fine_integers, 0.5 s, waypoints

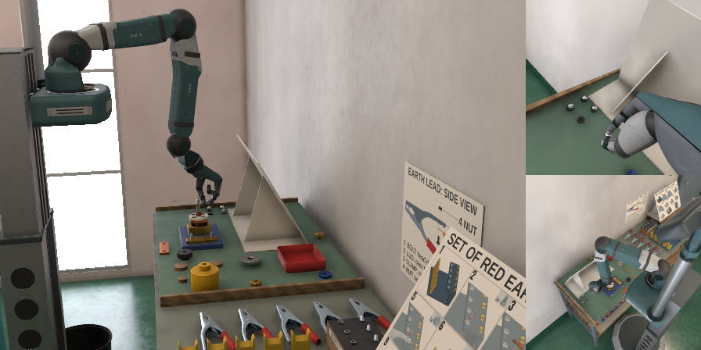R 437 194 82, -9 15 -98, 98 18 -6, 2, tips 15 34 124, 16 59 125, 6 44 64. Base. Camera 237 -1801 685, 18 95 -25, 98 -19 -1
43683,19434,8204,-19080,-22810,-933,212,1539,3444,12407,1592,5931,12484,650,4381,6443,0,0,0

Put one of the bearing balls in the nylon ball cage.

41833,10667,11089,-21905,-18575,-1038,0,1615,4037,12251,1587,5464,12385,641,4379,6428,-19,0,-12
